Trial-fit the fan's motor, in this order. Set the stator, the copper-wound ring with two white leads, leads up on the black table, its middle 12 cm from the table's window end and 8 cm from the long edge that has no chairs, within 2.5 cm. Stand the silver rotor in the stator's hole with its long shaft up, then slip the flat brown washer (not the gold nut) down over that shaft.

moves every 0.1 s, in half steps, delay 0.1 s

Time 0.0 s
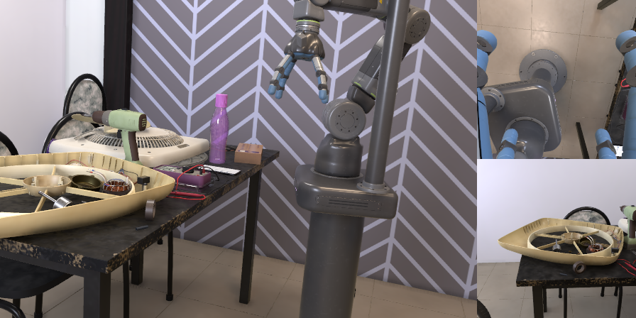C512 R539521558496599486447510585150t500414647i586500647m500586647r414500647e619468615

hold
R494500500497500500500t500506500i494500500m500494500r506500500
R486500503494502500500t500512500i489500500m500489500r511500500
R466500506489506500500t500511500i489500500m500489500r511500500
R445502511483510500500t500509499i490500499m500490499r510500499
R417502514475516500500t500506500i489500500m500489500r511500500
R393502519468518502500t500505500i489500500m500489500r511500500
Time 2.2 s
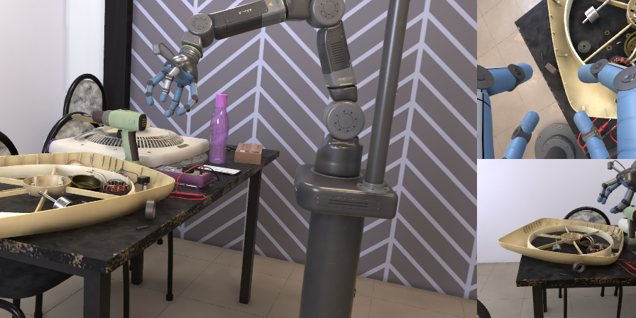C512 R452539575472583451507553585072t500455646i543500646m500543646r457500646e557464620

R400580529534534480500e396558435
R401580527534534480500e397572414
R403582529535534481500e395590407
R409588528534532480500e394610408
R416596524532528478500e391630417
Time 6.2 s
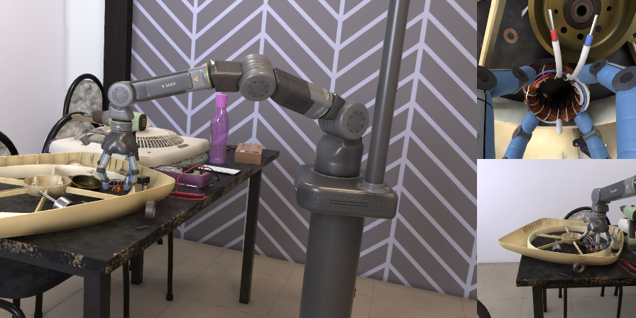C512 R420596586496600499550503587064t500460646i540499646m501540645r461500646e513515589

hold
R500498500499504501500
R499494499499508501500
R499490496500514500500
R497486494501520501500
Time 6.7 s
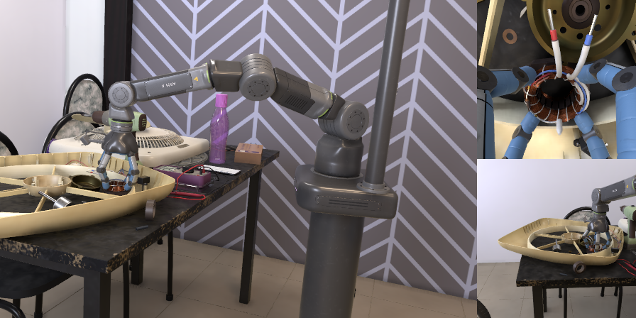C512 R420596586496600498552504585064t500460646i540499646m502540645r461500646e513514589

R497484492501530501500
R496484490499536501500
R496486487499542501500
R496484487500544500500
R495486485500544500500i458503480m498458480
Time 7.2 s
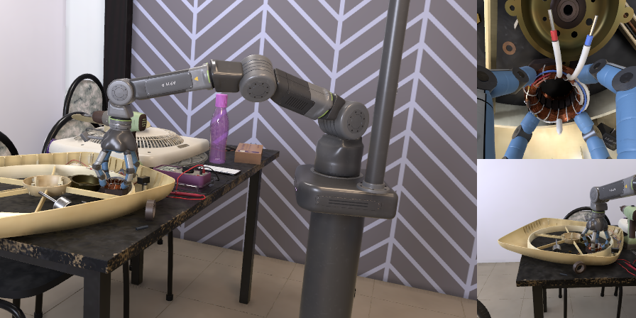C512 R420594585495600500570504571064t500460646i540499646m501540645r461500646e513515588

R497488486500544500500
R497492486500544500500
R497492489500544500500
R498494487500544500500
R500494489500540500500
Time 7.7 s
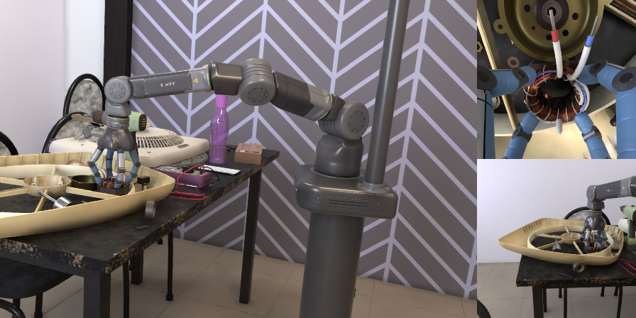C512 R419592582496600501589503546064t500460646i540500646m501540645r461500646e513518587

R503496489500534500500
R504496490500526500500
R506496491500520500500
R506496494500514500500
R507496496
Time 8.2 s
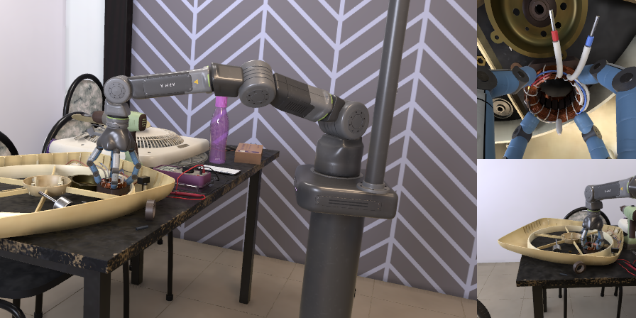C512 R419592580496600502596503526064t500460646i540500646m501540645r461500646e513519585

R507498496500506500500
hold
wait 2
R500496500
R500492500
R500482500
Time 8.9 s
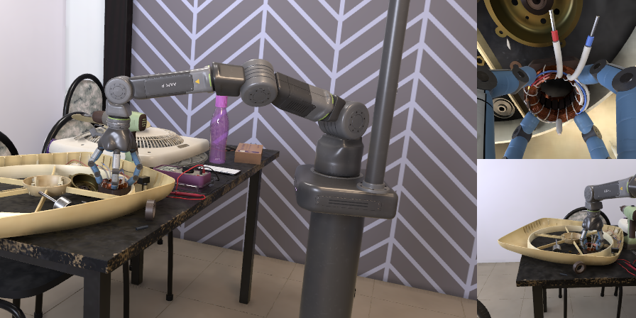C512 R420592579496600503597503523064t500460646i540500646m501540645r461500646e514518584

R499466499500498500500
R499448496501494501500
R501434490500486503500
R505428480501474504500
R509428470500464506500
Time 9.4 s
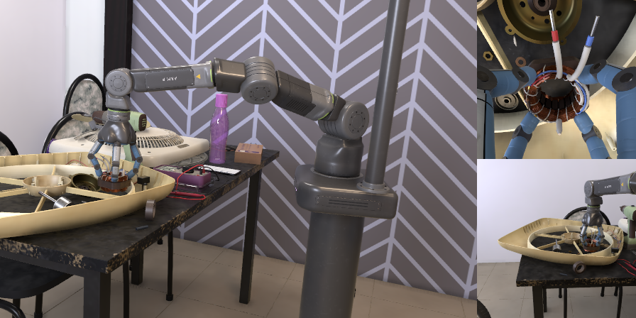C512 R420587579496600503597504525064t500460646i540500646m501540645r461500646e514516585

R512434462500456506500
R515442453500452506500
R516452446500452506500
R520462436502452507500
R521474429502452507500
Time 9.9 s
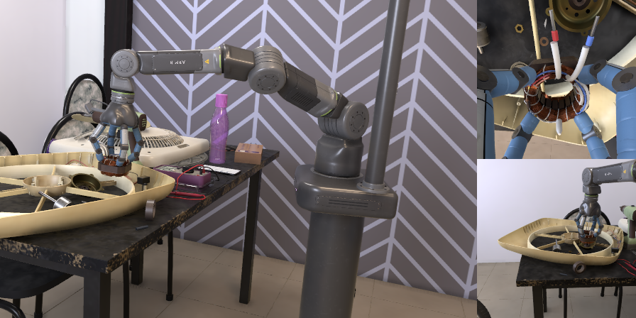C512 R422574572491600501587507550064t500460645i540500646m501540645r461500646e519508582

R523482422502452507500
R523490416500452506500
R523492413500452506500
R523496411500452506500
R523496411502452507500
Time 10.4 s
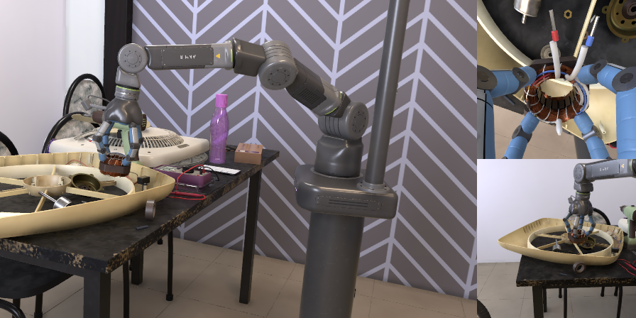C512 R427570555487599497562510578064t500460645i540500646m501540646r461500646e524505577

R525496410502452507500
R525496410500452506500
R524496412499452507500
R523496413499452507500
R524498409499450507500
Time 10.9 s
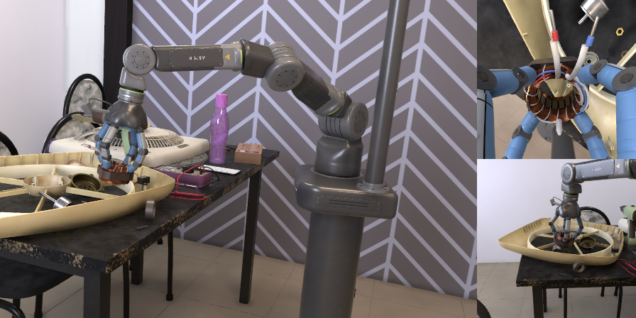C512 R431570539484599494535512593064t500461645i540500646m501540646r461500646e528506572

R523504411500452506500
R521522415501454504500
R518542423503460503500
R512564445503470500500
R506578465503482497500
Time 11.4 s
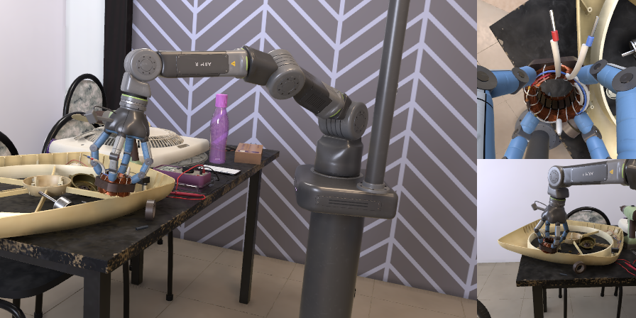C512 R436573519484598488499512599064t500461645i540500646m501540646r461500646e527512569

R501586484504492496500i458504480m498458479
R498582493503496494500
R497570497
R499552499
R500536497501500499500
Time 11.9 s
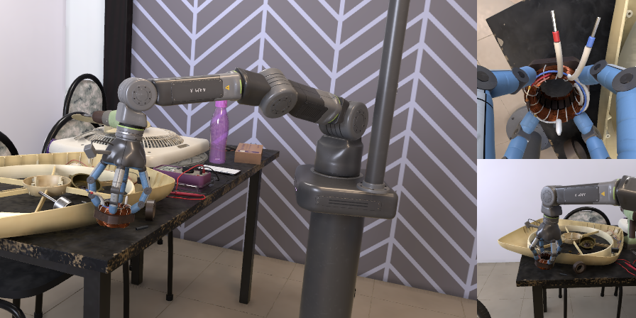C512 R436590515487599489491510599064t500461645i539501646m500540645r460500646e523524568

R500526500t500518494i473502490m499472490r527500490
Rt500503499i495500499m500495499r505500499
Rt500499500i501500500m500501500r499500500
Rt500499500i501500500m500501500r499500500
Rt500499500i501501500m500501500r499500500
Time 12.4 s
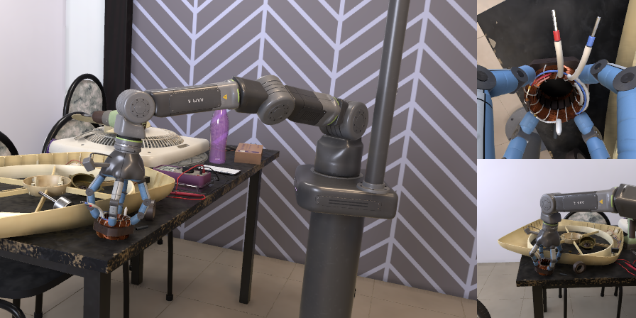C512 R436595514488599490491509599067t500459646i541500646m500542646r459500646e522527568

Rt500497500i502501500m500502500r498500500
Rt500495500i506500500m500505500r494500500
Rt500495500
Rt500496501m500504501
Rr497501501
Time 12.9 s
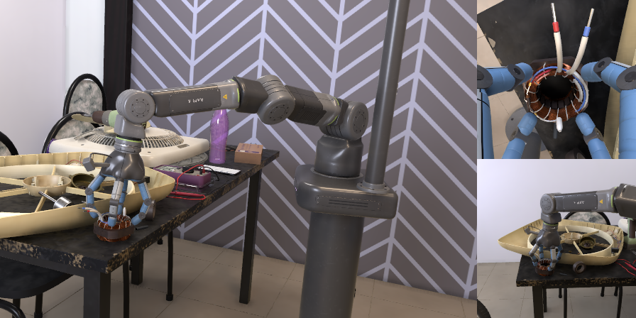C512 R436595514488599490491509599073t500456646i544501646m500544646r455499646e522527568

hold
Rt500499500m500501500
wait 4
R500492500
R500478500499500501500
R500456500497500503500
R500434500496500504500
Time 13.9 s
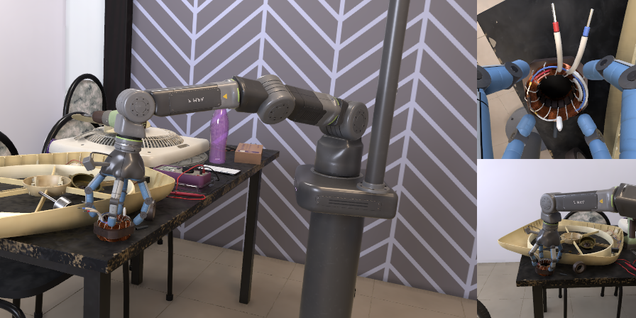C512 R436594514488599490491509599080t500452646i547500646m500548647r451500647e522527568

R497414503493500510500
R494402509490500513500
R483400523486504517500
R470408540483510517500t500503500i498500500m500497500r503500500
R453434563482518516500t500508500i492500500m500492500r509500500
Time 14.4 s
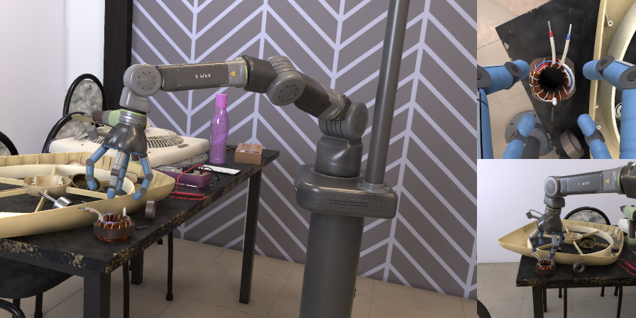C512 R435580515482597485490513599080t500452646i547500646m500548647r451500647e528513567

R435462582480524512500t500512500i489500500m500488500r512500500
R424486596480528509500t500512500i489500500m500488500r512500500
R417500603479530507500t500504500i495500500m500494499r506500499
R418512599480530506500t500513496i480500494m500480494r520500493
R420524592482528505500t500502500i497500500m500497500r503500500
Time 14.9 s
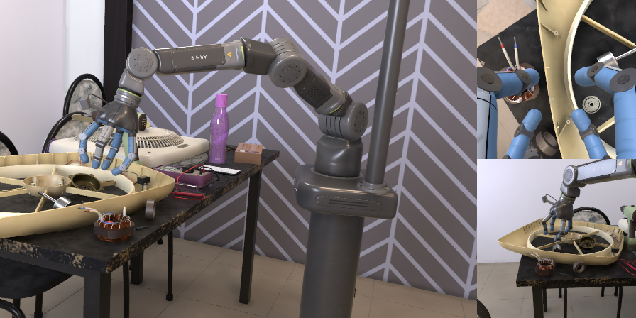C512 R424569529471593476502526597057t500464646i537500646m500537647r463500647e528503574

R431540575486524503500t500508498i490500497m500490497r511500497
R442554558489518503500t500496502i506500503m500506503r494500503
R455566538r495500502
R468572522
R478562512
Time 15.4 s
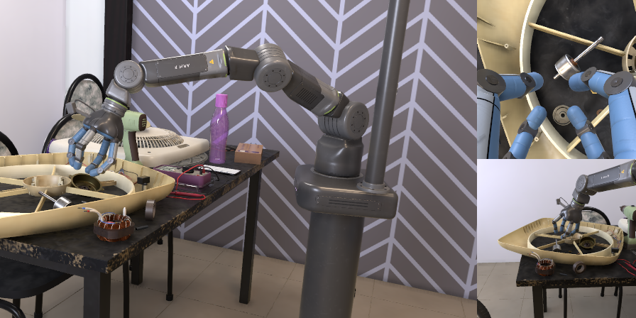C512 R408577546464589472518537591046t500468646i530500646m500530646r470500646e520508580

R486546506
R492526503
hold
hold
hold
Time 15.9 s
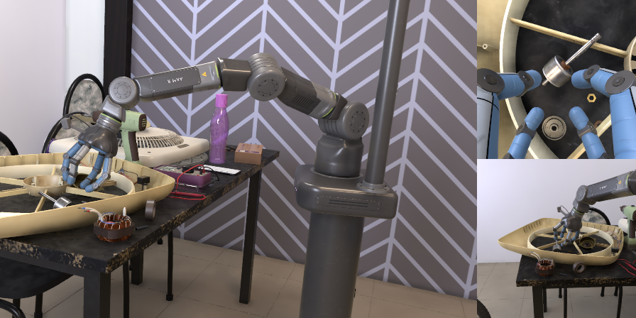C512 R405586547463589472519537591050t500467646i533500647m500532647r467500647e517514581

R496506499
R493516496
R486530492499500501500
R480540489
R479544488
R479542488499498501500
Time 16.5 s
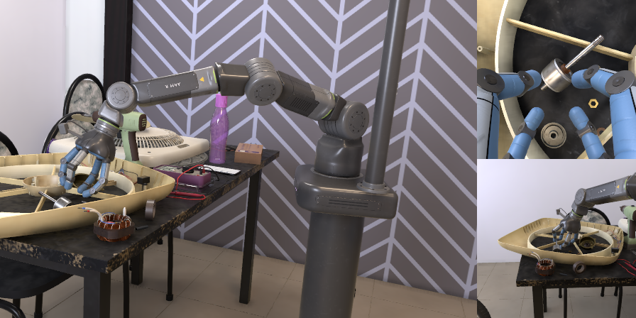C512 R403590546463588471518537591050t500467646i533500647m500532647r467500647e515518582

R484536488
R486528492
hold
R496508496
hold
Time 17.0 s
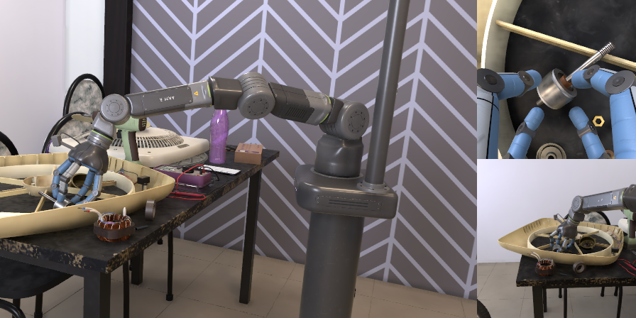C512 R400597544463588470518538591050t500467646i533500647m500532647r467500647e511527584

R500502500t500502500i497500500m500497500r503500500
Rt500508500i492500500m500491500r509500500
Rt500512500i488500500m500488500r512500500
Rt500512500i489500500m500489500r511500500
Rt500507498i489500496m500489496r511500496
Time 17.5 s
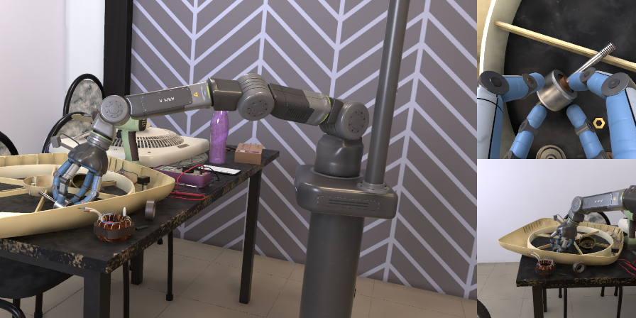C512 R400597544463588470518538591036t500474647i527500647m500526647r474500647e511528584

Rt500508496i487500494m500486493r513500494
Rt500503497i496500497m500492496r505500497
Rt500507497i494500498m500490496r506500498
Rt500508497i493500498m500489496r507500498
Rt500509497i492500497m500488495r508500497
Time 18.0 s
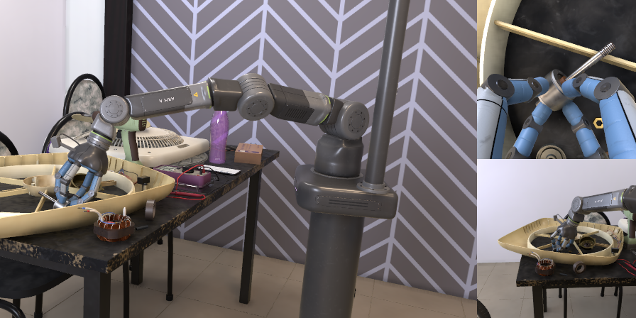C512 R400597544463588470517538591027t500478646i518500645m500521646r482500645e511528584

Rt500509497i490500496m500486494r510500496
Rt500510496i489500495m500485493r511500495
Ri488500495m500483493r512500495
R500500500501502501500t500511495i487500494m500482492r513500494
R504500501503502506500t500512494i486500493m500481491r514500493
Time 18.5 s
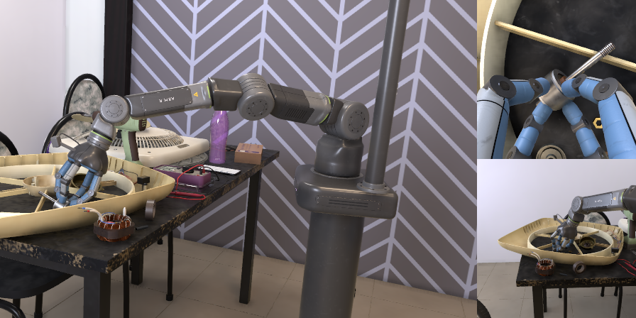C512 R400597544462588470517538591026t500479646i518500645m500521646r483500645e511528584

R509502503504508513500t500513494i485500492m500480490r515501492
R517502505507514518500t500514494i484501492m500479490r516501492
R521502510509524520500t500514493i482501491m500478489r517501491
R521502512509534517500t500515493i481501490m499477488r518500490
R520502514507542513500t500516492i480500489m499476487r519500489
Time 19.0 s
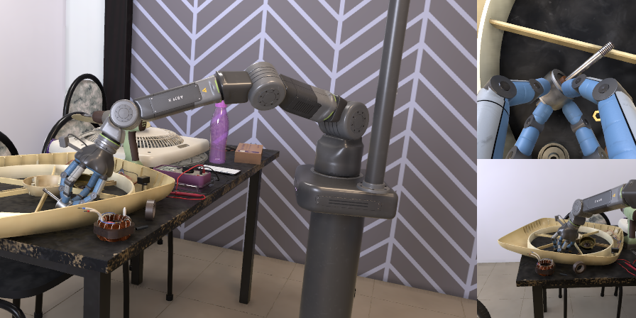C512 R402597545452585478522536590025t500480646i518500645m501520647r483500645e517519577

R519502512507544510500i479500488m499475486r521500488
R516502512506546508500t500517491m500474485
R514502511506546506500m500475486
R513502510504548504500t500516492m500477487
R511502508504548504500
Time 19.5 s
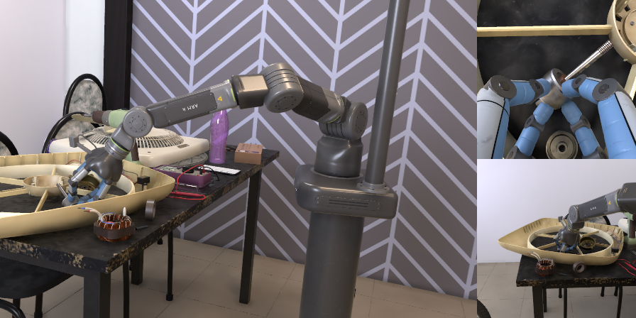C512 R405597548443582498547535581023t500480646i518500645m501519646r483501645e527519565

R511500508504548504500m500476487r521499488
R511500508504546504500
R510500510503546503500
R510500510503546503500
R507500513504548501500
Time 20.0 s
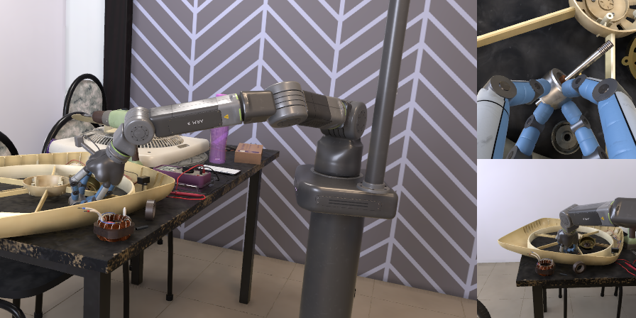C512 R407597550443580517568534565023t500480646i518500646m500519646r483501645e531529559

R507500515504548501500
R507500515503546500500
R510500518501540501500
R510502518501532501500t500515492m500477488r520498488
R510500518501522501500
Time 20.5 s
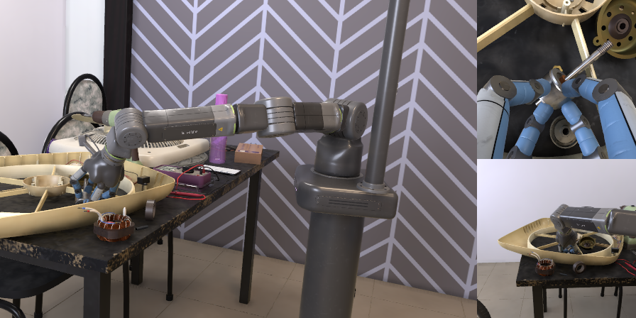C512 R409597554452579537586534538023t500480646i518500646m500519646r483501645e525538563

R509500514500514500500t500508497i489500495m500488495r511499495
R504500510t500500501i499500500m500499500r500501500
Rt500499500i501500500m500501500r499500500
Rt500499500i501500500m500502500r499500500
Rt500498499i502500499m500503500r498500499
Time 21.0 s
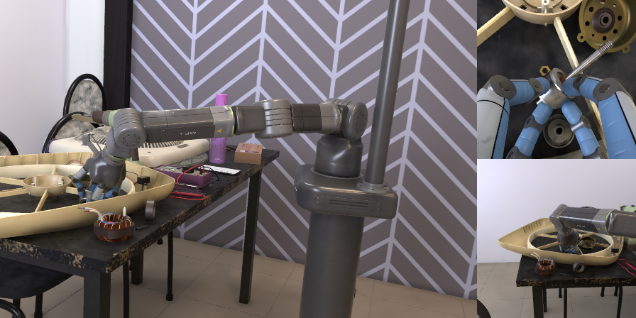C512 R411597557455579541589534531025t500479647i519500646m501520646r482501646e524539564

Rt500497499i502500499m500503500r498500499
Rt500491500i509500500m500510500r490500500
hold
Rt500496501m500506500r492499501
Rr496499501
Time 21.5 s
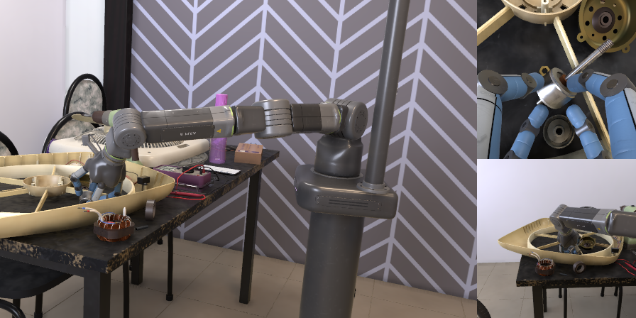C512 R411597557455579541589534531043t500470646i527500646m501529646r473501646e524539564

Ri502500500
hold
R503496497r499500500
R507490493t500499500
R513478490497502500500
R517466488494506500500
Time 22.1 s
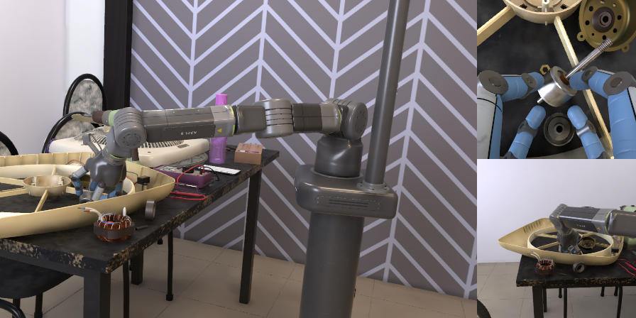C512 R411597556455579541589534531043t500470647i530500646m501529646r470500647e524539564

R514464494487514499500t500505500i496500500m499496500r505500500
R507468504480520498500
R499476518473526496500t500505500i496500500r505500500
R495482526470530496500t500505500i496500500m500496500r505500500
R492486528470532496500t500504500i496500500m500496500r504500500
